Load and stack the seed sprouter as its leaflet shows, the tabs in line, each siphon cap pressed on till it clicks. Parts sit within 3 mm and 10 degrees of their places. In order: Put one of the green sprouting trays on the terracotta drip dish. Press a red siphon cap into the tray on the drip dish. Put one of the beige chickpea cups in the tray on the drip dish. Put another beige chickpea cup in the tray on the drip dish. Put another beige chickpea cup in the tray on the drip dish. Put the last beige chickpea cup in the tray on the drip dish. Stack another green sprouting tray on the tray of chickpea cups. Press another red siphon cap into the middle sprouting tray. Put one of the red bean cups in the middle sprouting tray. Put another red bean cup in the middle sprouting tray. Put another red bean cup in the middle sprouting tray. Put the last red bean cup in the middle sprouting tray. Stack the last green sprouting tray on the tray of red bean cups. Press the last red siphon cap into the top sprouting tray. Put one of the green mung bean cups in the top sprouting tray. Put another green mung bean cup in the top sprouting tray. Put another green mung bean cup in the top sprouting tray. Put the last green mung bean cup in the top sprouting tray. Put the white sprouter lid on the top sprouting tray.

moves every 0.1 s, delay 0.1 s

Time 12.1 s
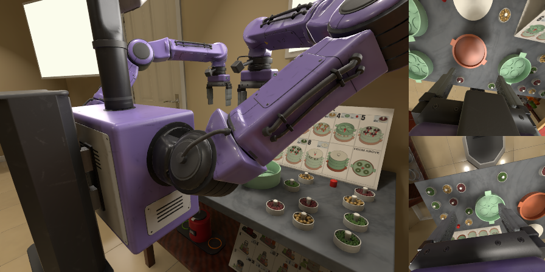C515 R542527401500600500427500568094e557484319 L519528484500600500573500432094e446476444

hold
B500500502
B500500508
B500500516
B500500525
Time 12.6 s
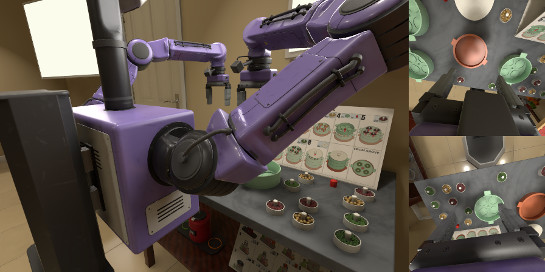C515 R542527402500600500426500567094e557484320 L518528485500600500574500433094e445476444

R499500501 L498500501 B500500533
B500500541
R499500501 B500500548
B500500555
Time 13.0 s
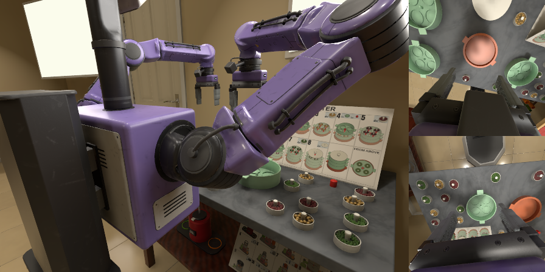C515 R536527412500600500419500559094e560484330 L504528492500600500581500441094e437476444

B500500561
L499500501 B500500566
B500500571
B500500575
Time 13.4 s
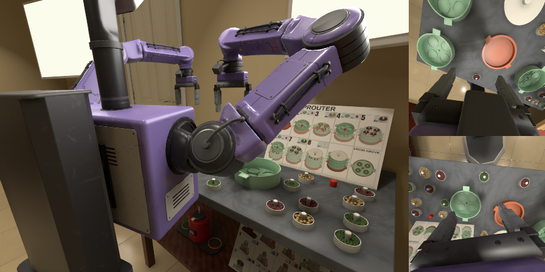C515 R525527428500600500410500543094e563484351 L478528501500600500590500457094e422475441

L499500500 B500500579
R499499500 B500500582
B500500584
B500500585
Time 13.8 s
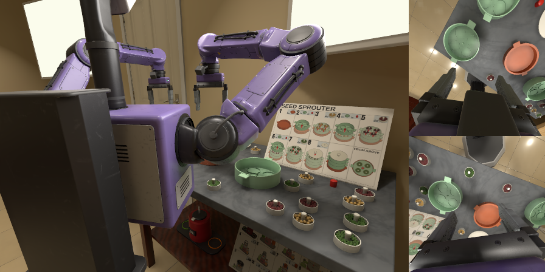C515 R506527444500600500402500521094e561484378 L443528504500600500598500479094e403476433

B500500585
R500500500 B500500585
B500500584
B500500582
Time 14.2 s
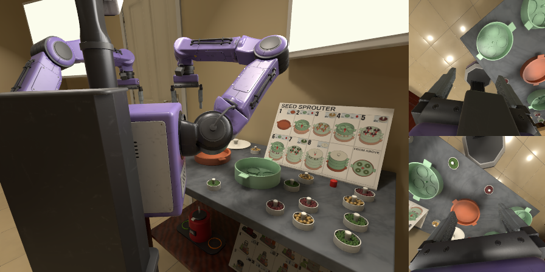C515 R482527457500600500400500496094e552484406 L407528499500600500600500504094e386476420

B500500578
B500500575
B500500571
B500500566
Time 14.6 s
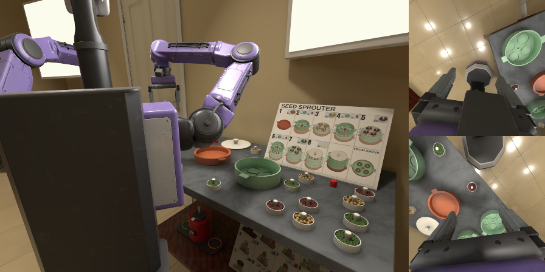C515 R459527463500600500404500473094e538484430 L376528487500600500596500527094e373476405

B500500559
B500500553
B500500546
R501500500 B500500539
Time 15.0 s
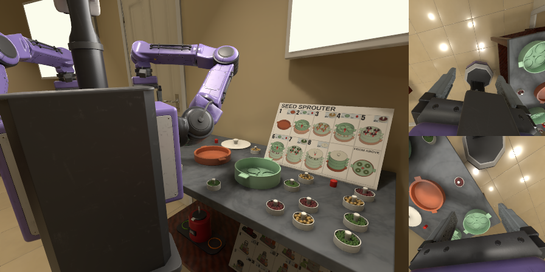C515 R441527463500600500410500457094e524484445 L355528473500600500590500543094e365476391

L501500500 B500500531
R502500500 B500500524
L502500501 B500500516
hold
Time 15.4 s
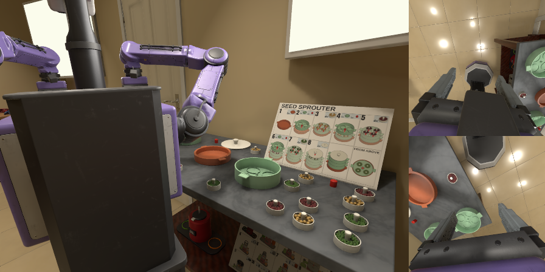C515 R432527462500600500414500450094e515484452 L345528465500600500586500550094e363476383

B505500501
R501500500 B516500499
B529500500
B542500500
